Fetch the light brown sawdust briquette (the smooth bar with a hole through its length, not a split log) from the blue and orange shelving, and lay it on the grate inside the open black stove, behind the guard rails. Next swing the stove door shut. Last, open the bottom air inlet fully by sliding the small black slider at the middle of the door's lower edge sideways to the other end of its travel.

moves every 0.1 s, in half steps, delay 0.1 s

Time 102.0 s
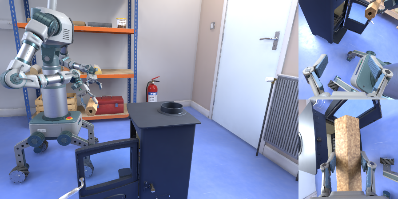C516 R411593523557574463418555485057e330549481 L393589617538558428422478441096e303543692

R497538500e500540503 L497538500e501538501
R497538500e497538503 L497540500e503538500
R499534501e497536503 L499538501e503538500
R499536501e499536501 L500538500500500500500e503538500
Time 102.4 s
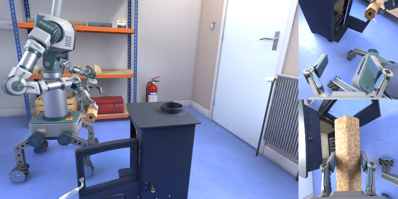C516 R411601523556574463417554484057e330555482 L393597617538558428422478441096e303549692

R497534500e499536501 L500536500e504536501
R497536500e497536503 L497538500e504536501
R497536500e497536503 L497540500e503536500
R499536501e497536503 L499538501e503536500
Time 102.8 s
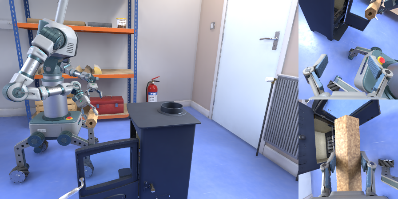C516 R411611523556574463417554484057e329565482 L393608617538558428422478441096e303559693

R499534501e497534503 L500536500e503536500
R497532500e497532503 L499534499e503536500
R499532499e497532503 L499536499e503536500
R500534500e497534503 L499538501e503536500
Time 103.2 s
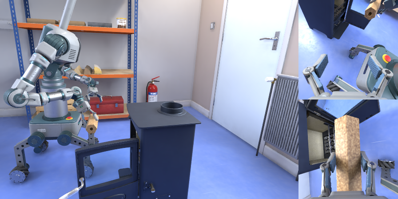C516 R411619523556574463417554484057e329572483 L393616617538558428422477441096e303566693

R499536501e499534504 L500538500e503536500
R499534501e496532504 L500536500e503536500
R500532500500500497500e494532506 L500534500e503534500
R500532500e494532506 L500534500e501534499
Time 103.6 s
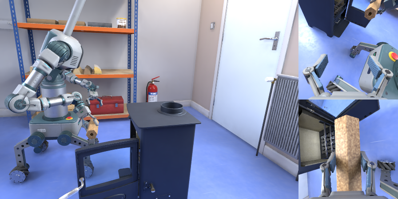C516 R411628523556574463418555484057e328579484 L393625617538558428422478441096e304574693

R499530501e494532506 L501532501e501534499
R499524501e494530506 L501526501e501532499
R500516500e494526506 L500520500500500497500e500526500
R501508501500500497500e496518507 L500512500e500518500
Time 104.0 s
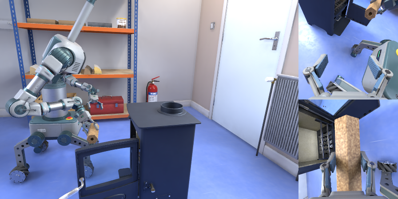C516 R411635523556574463418555484057e327586485 L393632617538558428422478441096e304580692

R501504501e495510509 L500506500e501510499
R500498500e496504507 L500500500e503506497
Re497500503 Le501502499
hold
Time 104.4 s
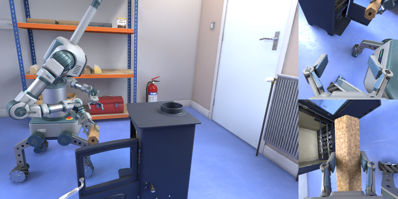C516 R412636523557573463419556484057e326587486 L394633617539558428422479441096e304581692

hold
hold
R514498491503498491500
R531498479505496480500
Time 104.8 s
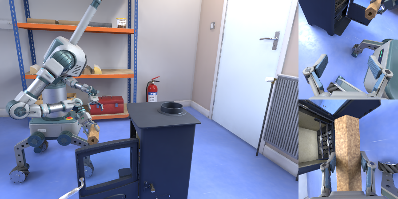C516 R412636523558573463419556484057e326586485 L394633617539558428422479441096e304581692

R540498472506494473500
R544496468506492470500
R550496465506492467500
R550496465508494469500
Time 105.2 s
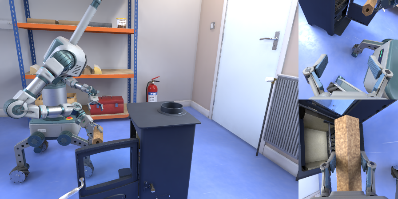C516 R422637516573561470433572484057e329582478 L394633617539558428422478441096e304581692

R549496466508494469500
R546494466506492467500
R539496471506494473500
R529496478505496480500
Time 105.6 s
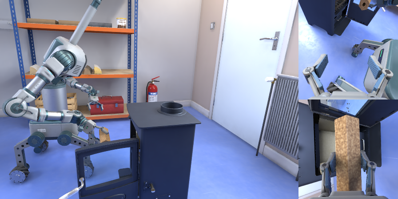C516 R433637509587544477452587486057e330580475 L394633617539558428422478441096e304581692

R517494488503498489500
hold
R499494499
hold
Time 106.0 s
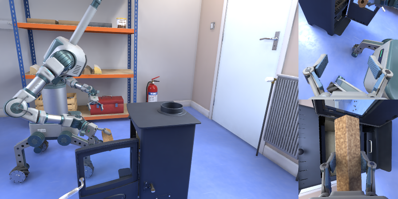C516 R436637507590539479458590487057e331581475 L394633617539558428422478441096e304581692

R503496500500500497500
R530496501501500490500
R561496503502500486500
R585500509504500490500e560550515
R594506514e575552516
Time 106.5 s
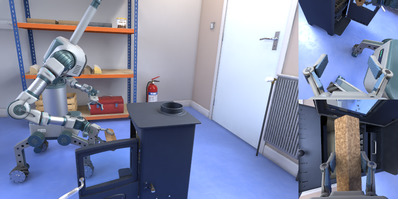C516 R443638507592534480463592488057e334585477 L394633617539558428422478441096e304581692

R598510516e583550520
R597508517e584546525
R594504517e581538525
R590498516499500501500e580530523
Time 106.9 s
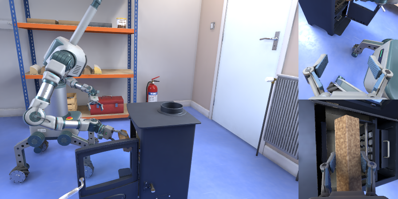C516 R467641511592533480464593489057e355598484 L394633617538558428422478441096e304581692

R587492516e580524523
R583492518e578518522
R578496516500500503500e574516523
R575502514
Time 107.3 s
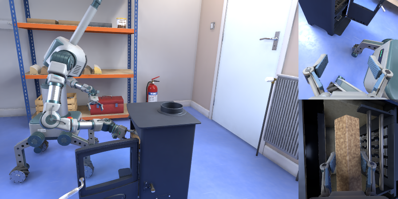C516 R486641515592534479464592489057e371602489 L394633617539558428422478441096e304581692

R571510512499498501500
R565516512499498501500
R558524511499500504500
R555528508499498507500
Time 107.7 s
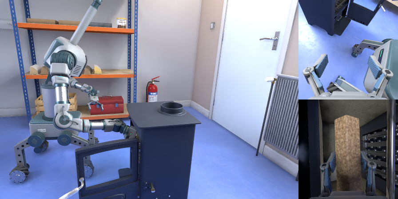C516 R502646518591535479462592488057e385605497 L394633617539558428422478441096e304581692

R550532506497498509500
R544536503497498511500
R535538503496498513500
R528536499495498514500
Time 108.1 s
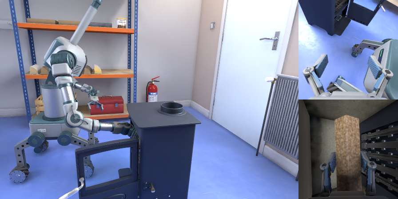C516 R513655519589542479455588486057e397604503 L394633617538558428422478441096e304581692

R520536499496498516500
R516534498496498516500
R511532500495498514500
R510530498495498514500
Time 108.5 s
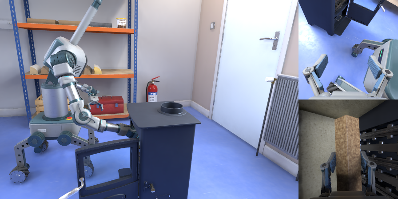C516 R518664518584551479446582482057e405602507 L394633617539558428422478441096e304581692

R508526500496498513500
R506518500497500509500
R503504500499500504500
hold
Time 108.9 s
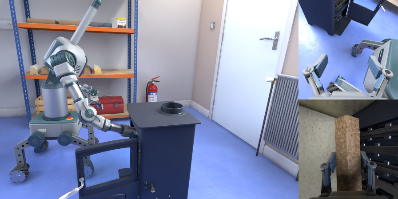C516 R520670518580556478440577479057e409600511 L394633617538558428422478441096e304581692

R497492500
hold
hold
hold
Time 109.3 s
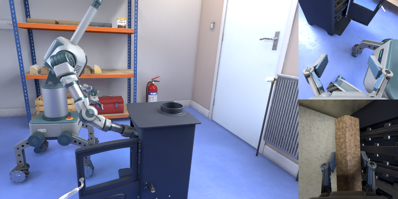C516 R520671518579557478439576479057e410600511 L394633617538558428422478441096e304581692

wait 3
R499496501
R499502501500500500510
R497502503500500500504
hold
hold
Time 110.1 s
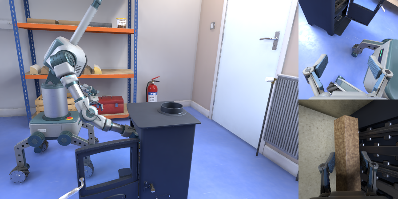C516 R520671519579557478439576478064e410600512 L394633617539558428422478441096e304581692

R494502497501500501505
R496500499
R494494500
R489484503
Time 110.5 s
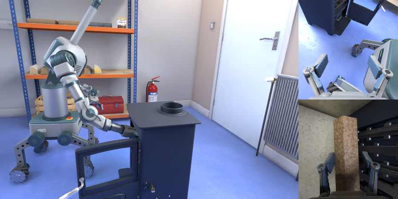C516 R520671518579557478439576479066e410600511 L394633617538558428422478441096e304581692

R482476505
R476464505501500496500
R470454502503502491500
R467444499505502483500
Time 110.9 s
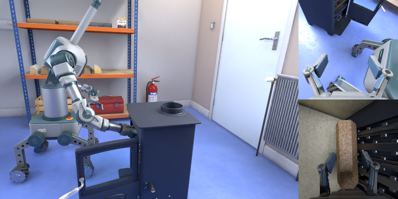C516 R516665520580556479440577480066e403602505 L394633617538558428422478441096e304581692

R467432497508504474500
R464428494508504469500
R459430494508504469500
R445440492505502477500e437502471
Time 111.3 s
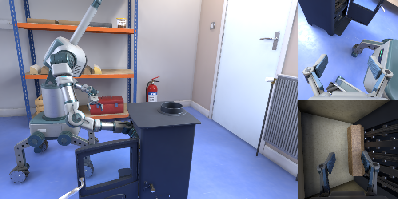C516 R508652519588542479455588486066e389604498 L394633617538558428422478441096e304581692

R432448488502502486500
R420460485
R413470484501500496500
R408482481501500496500
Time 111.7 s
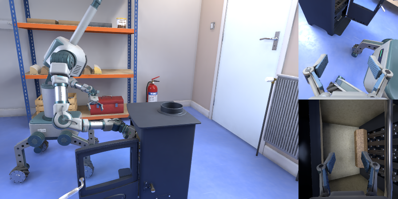C516 R492642516591536480462592488066e373602489 L394633617538558428422478441096e304581692

R403494480500500494500
R400496477
R400492474e419468472
R402482470500502497500e423460468
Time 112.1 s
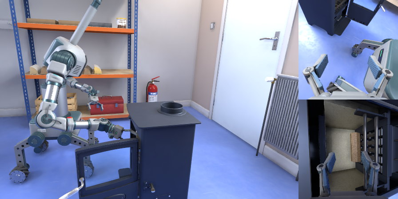C516 R471640512592534480463592489066e354596482 L394633617538558428422478441096e304581692

R407476467e427454467
R423476471 L500498500
R441480478
R466488487
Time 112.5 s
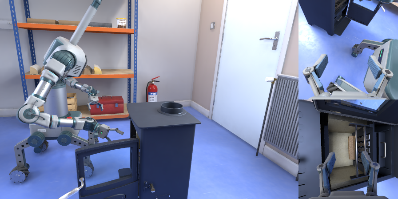C516 R455637506592534480464593489066e343588476 L394633617539558428422478441096e304581692

hold
hold
hold
hold
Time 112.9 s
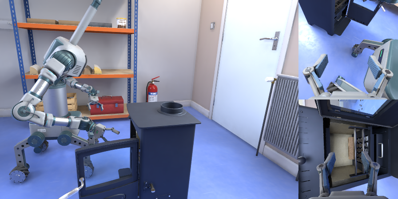C516 R450635504592533479464593489066e339586475 L394633617538558428422478441096e304581692

hold
R500498500
R499500499
hold
hold
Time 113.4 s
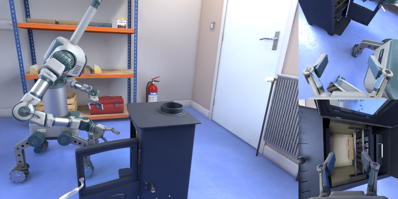C516 R450636504592533479464593489066e339586475 L394633617538558428422478441096e304581692

hold
R490480485492492509460
R481462468484482520460
R476456461481478523460
R478456460481480523460
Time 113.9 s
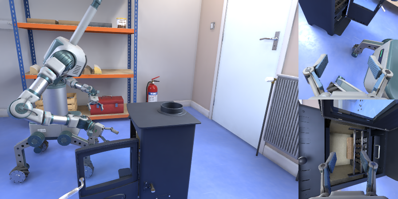C516 R448631500590540485457588479045e342572462 L394633617539558428422478441096e304581692

R479456458479480522464
R479456458479480522500
R481458459479482522500
R481458462479482525500
